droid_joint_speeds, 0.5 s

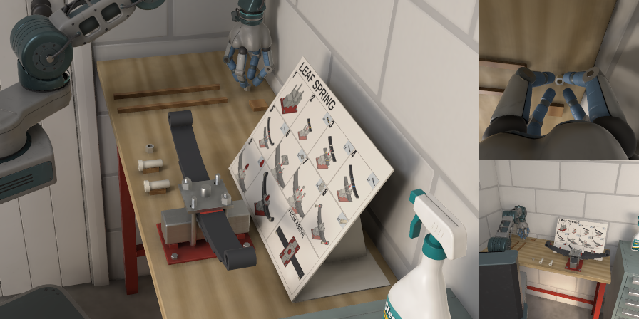R joints -19 29 58 46 1 76 50, 734 -44 36, -1 0 -100, 48 -88 0, 29, tips 0 -24 157, 24 0 157, 0 24 158, -24 0 157. Torso joints 571. Base. Camera -388 -1307 913, 55 62 -56, 77 -64 5

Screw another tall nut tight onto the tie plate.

[-0.02, 0.02, 0.03, 0.05, 0.00, -0.08, 0.00, 0.82, 0.000, 0.000, 0.000, 0.000, 0.000, 0.000, 0.000, 0.000, 0.000, 0.000, 0.000, 0.000, 0.000, 0.000, 0.000, 0.000]
